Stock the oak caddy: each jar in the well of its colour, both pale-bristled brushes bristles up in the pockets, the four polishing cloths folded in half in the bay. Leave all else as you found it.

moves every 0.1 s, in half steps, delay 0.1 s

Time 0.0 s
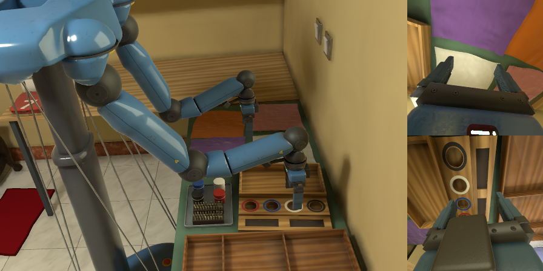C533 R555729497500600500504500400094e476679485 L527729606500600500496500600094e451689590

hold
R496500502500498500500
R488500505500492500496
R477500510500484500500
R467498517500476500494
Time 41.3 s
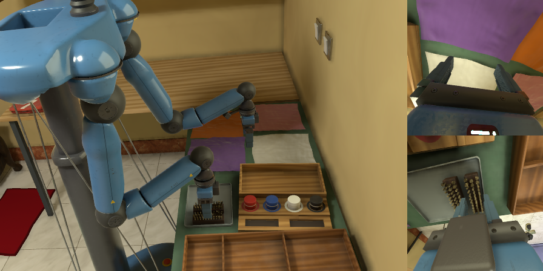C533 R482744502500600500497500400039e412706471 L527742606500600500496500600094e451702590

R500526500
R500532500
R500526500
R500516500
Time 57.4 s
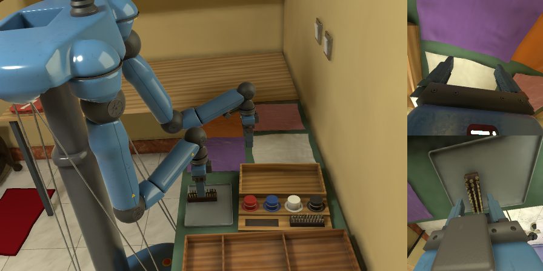C533 R477745531500600500498500400055e424708475 L527742606500600500496500600094e451702590

R498532502
R500520500
R500510500
hold
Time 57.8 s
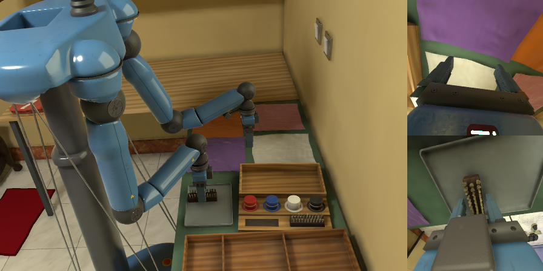C533 R477751532500600500498500400048e423707474 L527742606500600500496500600094e451702590

hold
hold
R500500498500500500493
hold
hold
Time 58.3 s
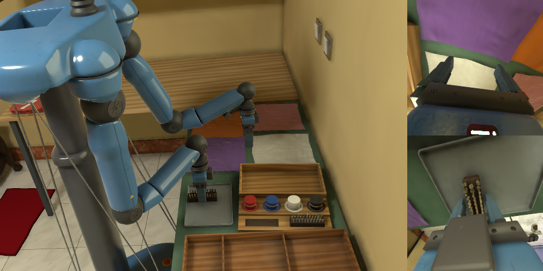C533 R477751531500600500498500400041e423707474 L527742606500600500496500600094e451702590

R500500500500500500493
hold
R500498500500500500493
hold
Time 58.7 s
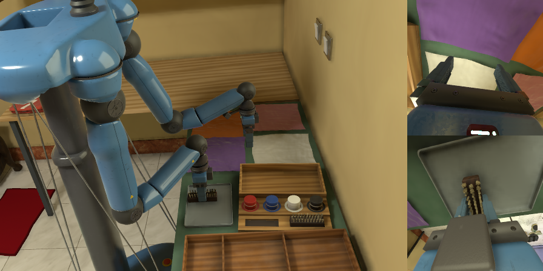C533 R477751531500600500498500400031e423707474 L527742606500600500496500600094e451702590

hold
hold
R500500500500500500493
R500500500500500500504
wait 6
R500486500
R502474500
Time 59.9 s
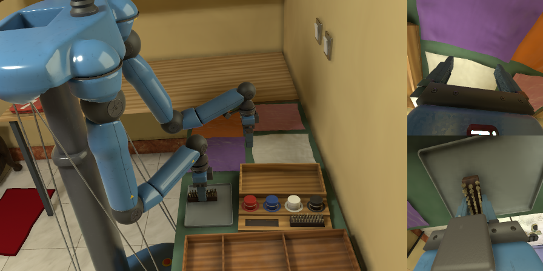C533 R477750531500600500498500400031e423707474 L527742606500600500496500600094e451702590

R505468492
R508468477
R516476451
R522486426
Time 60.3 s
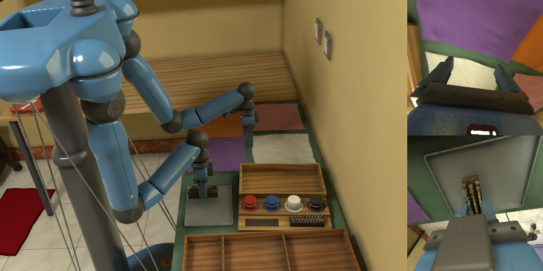C533 R479744526500600500498500400031e423707474 L527742606500600500496500600094e451702590

R525492420500502500500
R530496425500506500500
R536500431498508500500
R543500434498508498500
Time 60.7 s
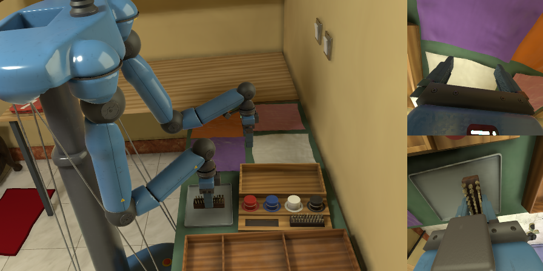C533 R486743509499600501494501400031e419707473 L527742606500600500496500600094e451702590

R547500442498506498500
R552500454498506500500
R559500465
R568500474
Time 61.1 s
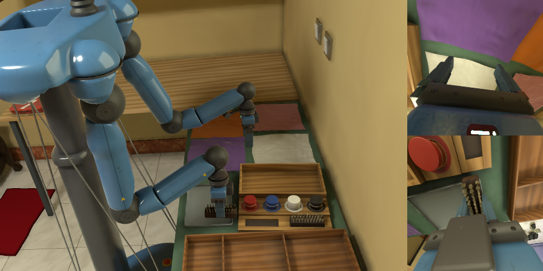C533 R497743499499600500490500401031e425708476 L527742606500600500496500600094e451702590

R573500480500500498500
R575498486
R575498490
R576500492
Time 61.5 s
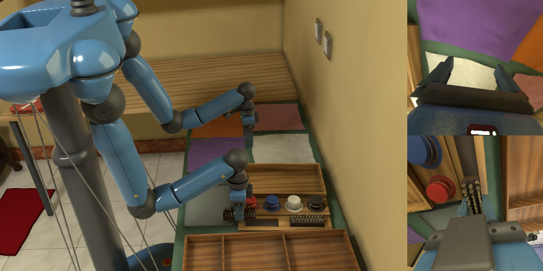C533 R514743495500600500490500401031e439706479 L527742606500600500496500600094e451702590

R570504494
R560508495
R542514497
R524516498
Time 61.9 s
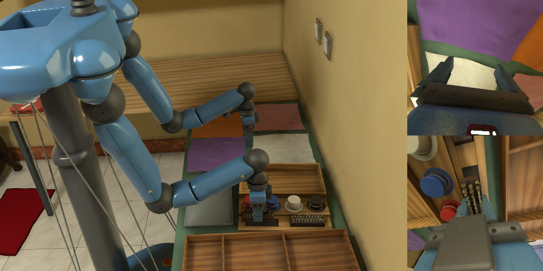C533 R527746494500600500490500400031e450704481 L527742606500600500496500600094e451702590

R510510499
hold
hold
hold
hold
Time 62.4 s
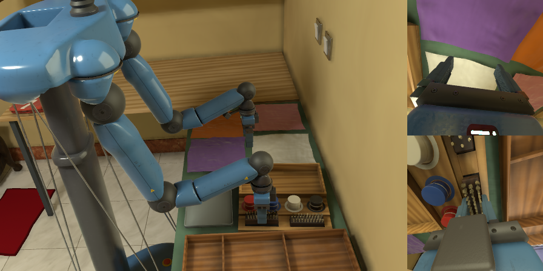C533 R528747494500600500490500401031e451704481 L527742606500600500496500600094e451702590

R500500500
R500502500
R500504500
R498504500
R498506500
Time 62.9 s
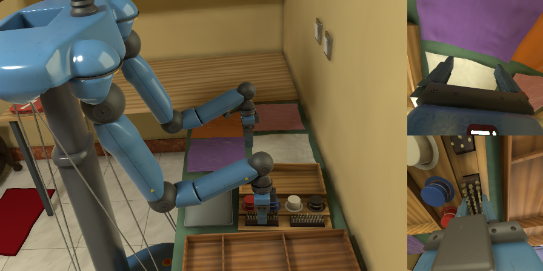C533 R528748494500600500490500401031e450704481 L527742606500600500496500600094e451702590

R500510500
R500512500
R500510500
hold
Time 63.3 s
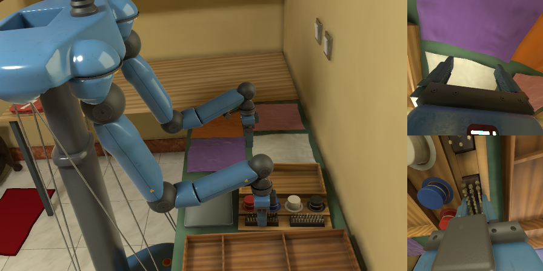C533 R528750494500600500490500401031e450704481 L527742606500600500496500600094e451702590

hold
hold
R500500500500500500510
R500500500500500500507
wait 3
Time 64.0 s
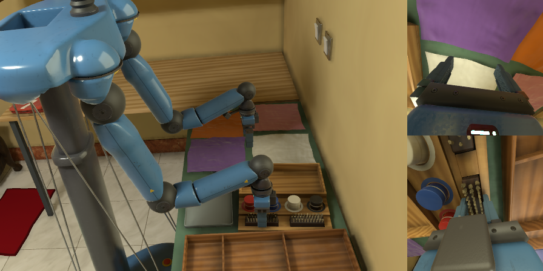C533 R528750494500600500490500401039e450704481 L527742606500600500496500600094e451702590

hold
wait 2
R500484500
R496470500
R480458502
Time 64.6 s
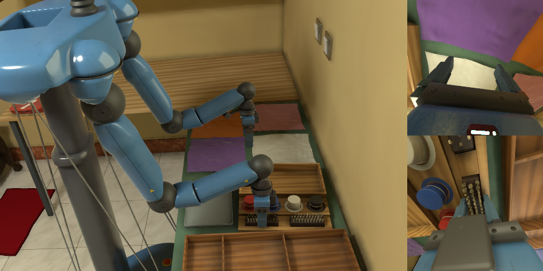C533 R528748494500600500490500401038e450704481 L527742606500600500496500600094e451702590

R458456503500498500503 L498498500500504500496
R442470507500488500500 L494498504500516500500
R433490512500478502507 L487500509500526500492
R431500518500474502500 L479500516500532500500
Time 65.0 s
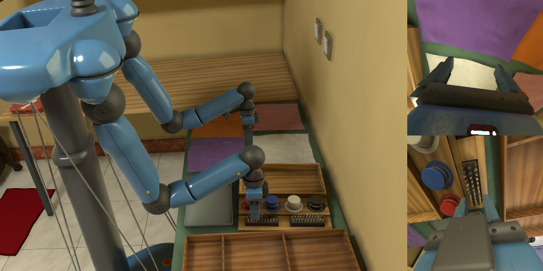C533 R518741495500600500496500400045e442706480 L526742607500600500504500600094e450703590

R434500524500472500503 L474498522500534500491
R440500527500472500500 L470500525500534500500
R450500528500474500500 L470500523500534500496
R465500533500472502500 L472500520500532500500
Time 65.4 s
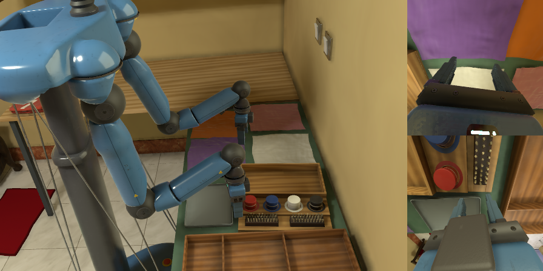C533 R505741500501600500517500401048e431707478 L520742611500600500529500596077e445704591

R477500536500470502500 L475500518500532500495
R483500542500468500500 L477500516500532500500
R484500547500466500500 L477500514500532500495
R484500553500466500500 L477500516500530500500
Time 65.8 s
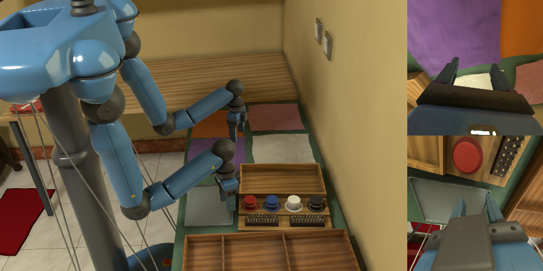C533 R499741509500600500539499408048e430707478 L515742615500600500552500585067e441705591

R487500557502466500500 L477500516500530500495
R487500561502466502500 L475502514502532500500
R487502565500468502500 L477502512502532500495
R489502567500468500500 L479500512500530500500
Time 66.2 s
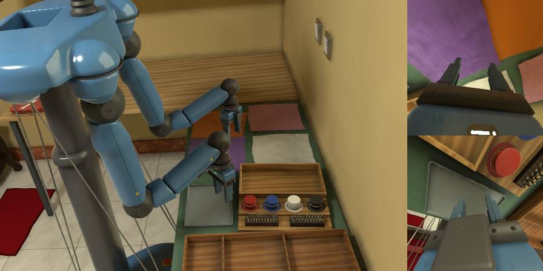C533 R496741522500600500562500421048e433707482 L510742618501600500571500570057e437706590

R490500569500466500500 L477502514500530502496
R492500571502466500500 L479502514500530502500
R494502571502466500500 L479502512500532500497
R494502571500466500500 L479502512500532500500
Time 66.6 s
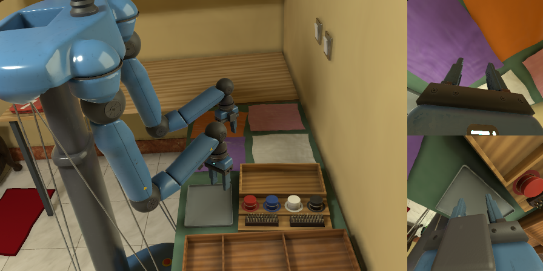C533 R494742537500600500580500440048e438706488 L505742621500600500585500552050e434706590

R494500573500466500500 L479502512500532500500
R496502575502468500500 L479502512500532500500
R496504577502468500500 L479504512500532500500
R496506579500466500500 L479504510500534500500
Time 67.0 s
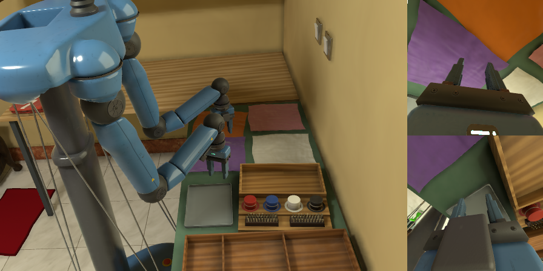C533 R493742554500600500592500462048e443703497 L500743624500600500596500529050e431707589

R495506581500466500500 L479504510500534500500
R495506581502468500500 L481504510500532500500
R496506575502470500500 L483504509500530500500
R499504558500478500500 L486504505500522500500
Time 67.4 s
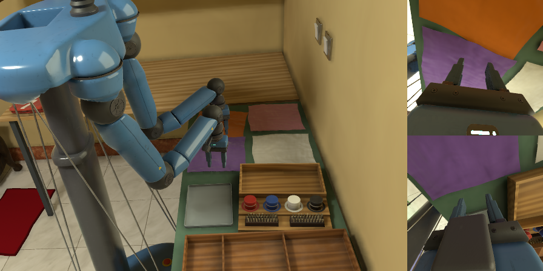C533 R492744571500600500599500486048e447699508 L496744626500600500600500504050e429707588

R499502536500486500500 L490502503500514500500
R499500516
hold
R500500500
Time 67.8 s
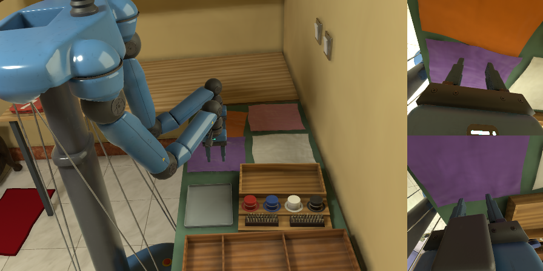C533 R492744578500600500600500495048e449697512 L494744627500600500600500495050e428707588

L500500500
R500502500 L500504500
R500516500 L500516500
R500530498 L500530500
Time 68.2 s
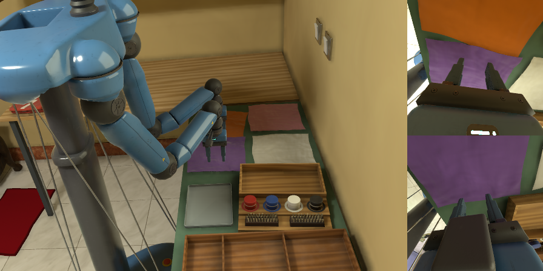C533 R492745578500600500600500495048e448697512 L494745627500600500600500495050e427707588

R500536498 L500536500
R500534500 L500534500
R500526500 L500526500
R500518500 L498520500
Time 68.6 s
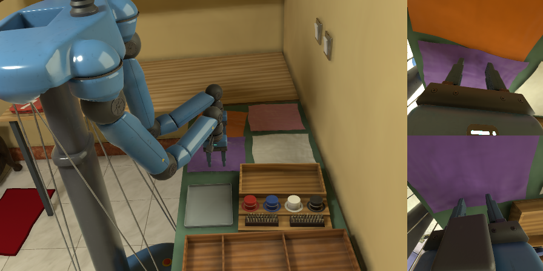C533 R492753578500600500600500495048e448697512 L494753627500600499600500495050e426707587

R500514500 L500514500
R498510500 L500508498
R500506500 L500504500
R500504500500500500503 L500504500
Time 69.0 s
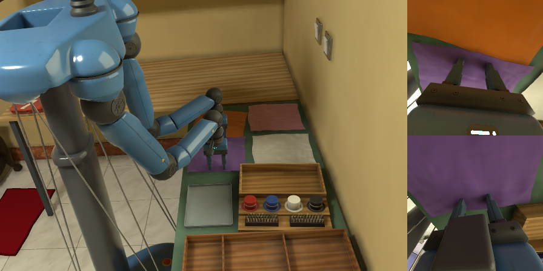C533 R492755578500600500600500495048e448697512 L494755627500600500600500495050e426707587

hold
R500504500500500500503
R500504500500500500503
hold
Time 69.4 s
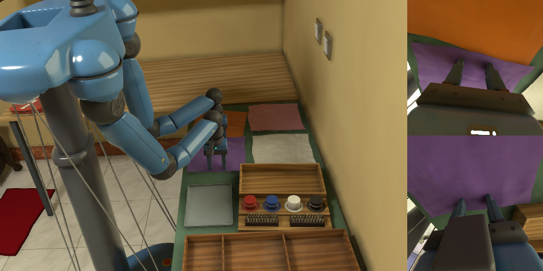C533 R492755578500600500600500495051e448697512 L494755627500600500600500495050e426707587

R498504498500500500497
hold
R500504500
hold
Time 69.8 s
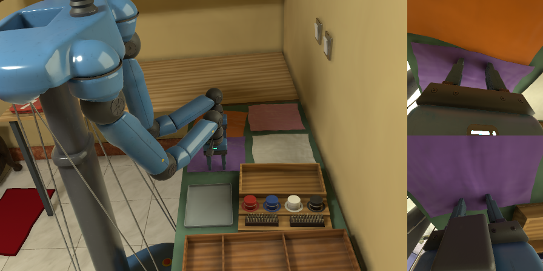C533 R492755578500600500600500495048e448697512 L494755627500600500600500495050e426707587

hold
R500504500500500500493 L500504500500500500490
L500504500500500500490
L500502500500500500490
hold
